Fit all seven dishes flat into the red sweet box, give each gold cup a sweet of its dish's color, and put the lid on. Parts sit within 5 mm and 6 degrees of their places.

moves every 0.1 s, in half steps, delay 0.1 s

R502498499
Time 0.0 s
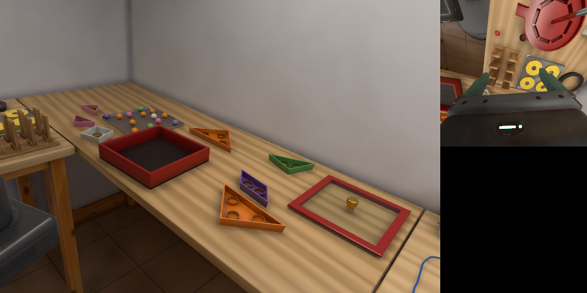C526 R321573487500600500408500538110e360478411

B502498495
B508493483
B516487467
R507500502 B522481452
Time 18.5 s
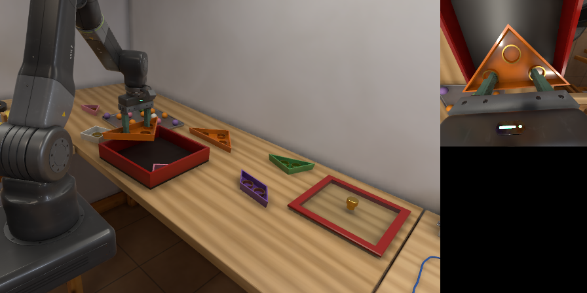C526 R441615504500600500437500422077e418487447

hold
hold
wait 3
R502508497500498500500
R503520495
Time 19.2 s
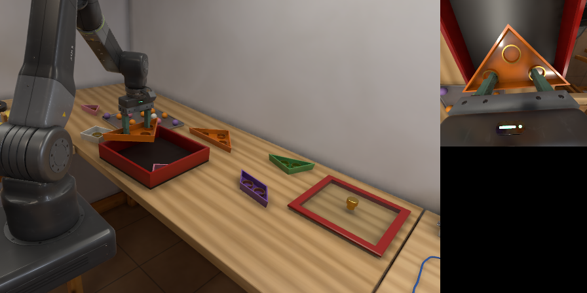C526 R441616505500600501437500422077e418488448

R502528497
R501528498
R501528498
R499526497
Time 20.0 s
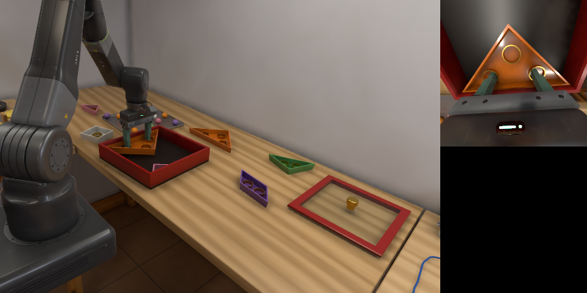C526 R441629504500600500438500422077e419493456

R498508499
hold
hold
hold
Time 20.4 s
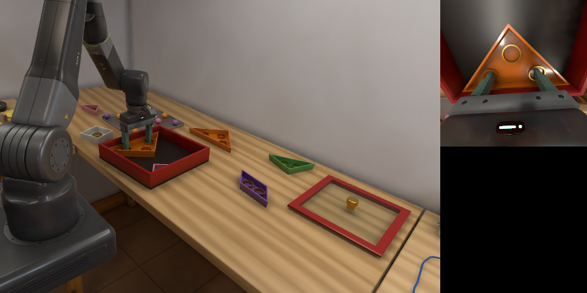C526 R441630505500600500438500422087e420494458

hold
hold
R502498497
R505498496
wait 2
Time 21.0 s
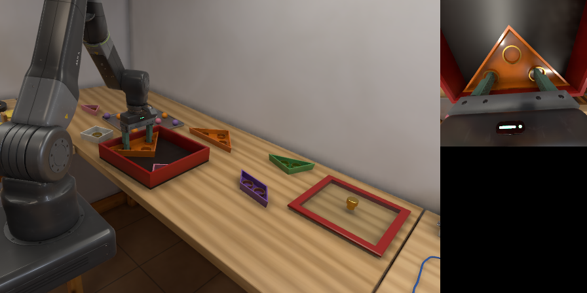C526 R441630504500600500438500422087e420494458

hold
R499486497
R499470497
R499446497
R499430497
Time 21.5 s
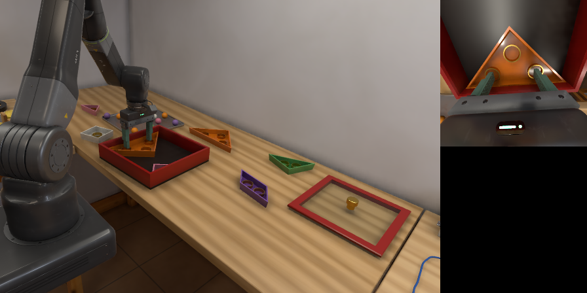C526 R441626504500600500438500422087e420493456

R501424498
R501430498
R501448498
R499468497
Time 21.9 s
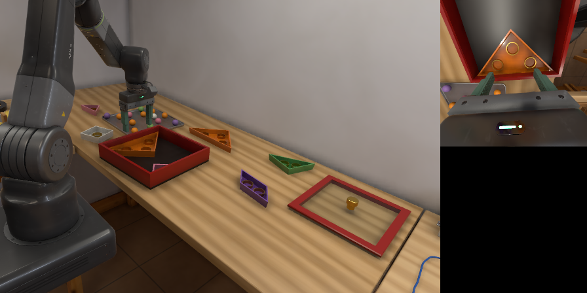C526 R441610504500600501438500422087e418486445

R499486497
hold
hold
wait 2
B501504500
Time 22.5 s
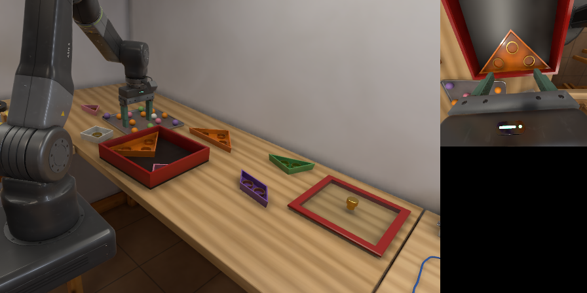C526 R441608504500600500438500422087e418485442

B503514502
B506523504
B506524504
B504515502
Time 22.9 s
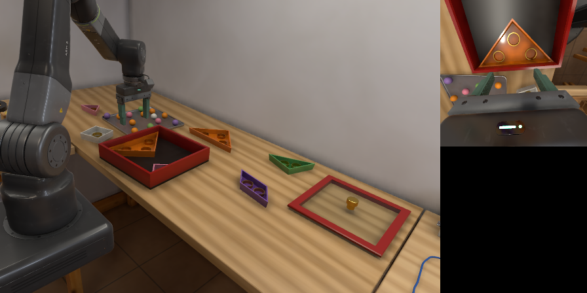C526 R437608510500600500438500421087e415485447

hold
hold
hold
hold
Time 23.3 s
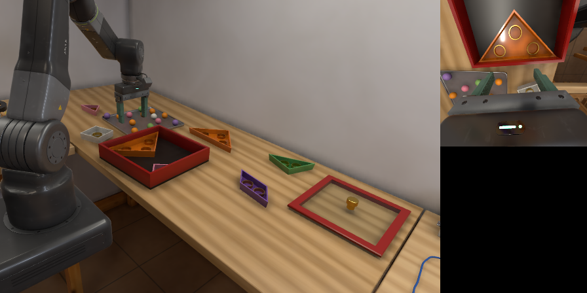C526 R435608512500600500438500421087e413485450

hold
hold
hold
R491500506500500500460
R480502518500500500460
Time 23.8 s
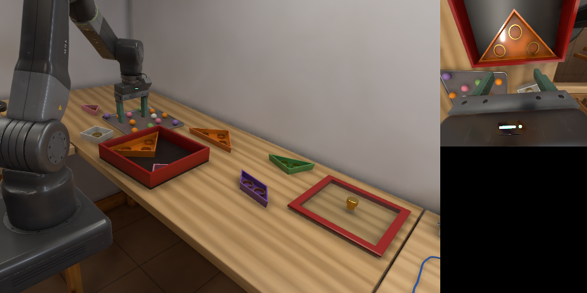C526 R435608513500600500438500421087e413485450

R465504534501500498460
R447506552503500499460
R430508567503500499460
R418510579503498499470
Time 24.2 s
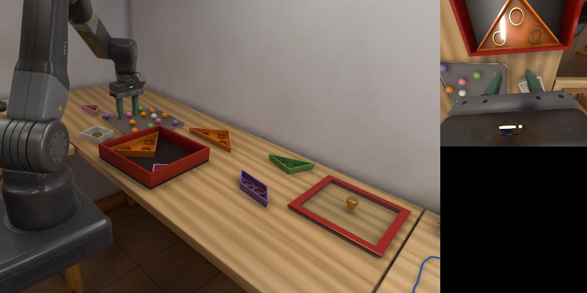C526 R428609521501600501438501421047e409487455

R413512583503498499500
R414510586504500498500
R415510584
R413510583503498499500
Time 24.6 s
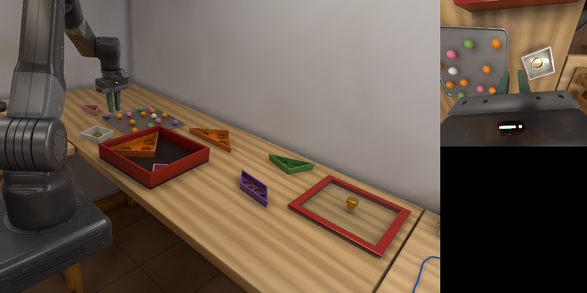C526 R409612539502600502439503421017e400494467

R413510583503498499500
R412510585503498499500
R414512586504498500500
R415512584506500499500
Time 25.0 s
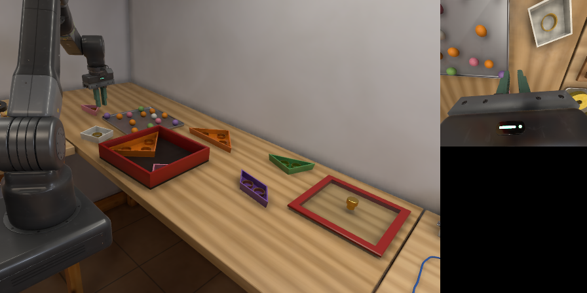C526 R390614559503600504440505420017e390506479

R418514579
R425518571503498499500
R442528556503498499500
R459532540
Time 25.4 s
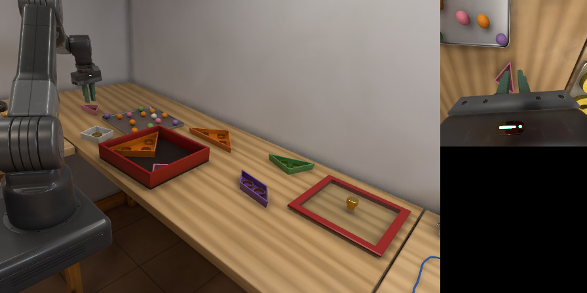C526 R373618577505600505440507420017e380522490

R477528521
R491522506
R500510500
R501502498
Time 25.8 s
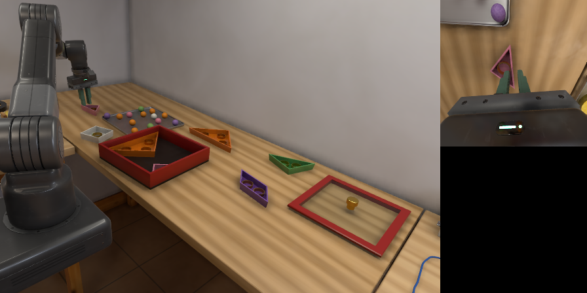C526 R367624583505600506441508420017e377531494

hold
hold
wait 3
R504508500
R508518503501502498500
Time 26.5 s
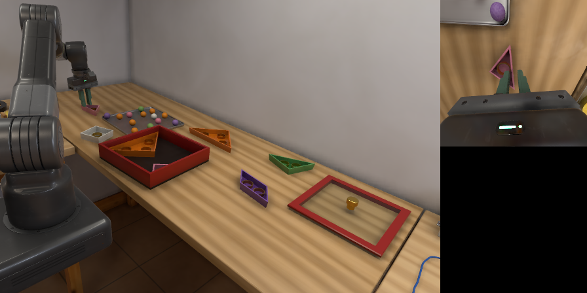C526 R367625583505600507441508420017e377531495

R506522501
R503518499
R502510497
R501502498
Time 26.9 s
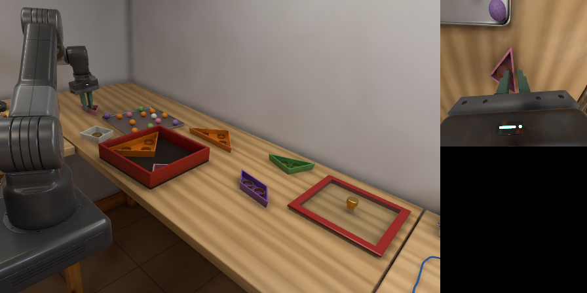C526 R368630584506600507440509420017e377534496

hold
R499498497502500501483
hold
hold
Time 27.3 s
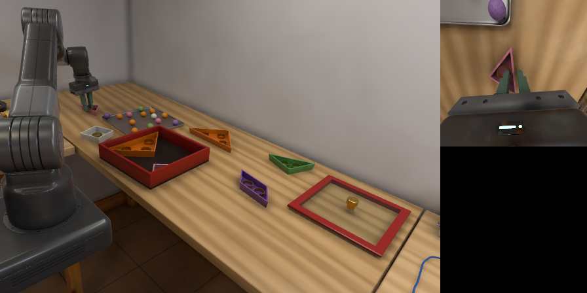C526 R368630584505600507440509421017e377534496

hold
hold
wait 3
R501486498
R501468498
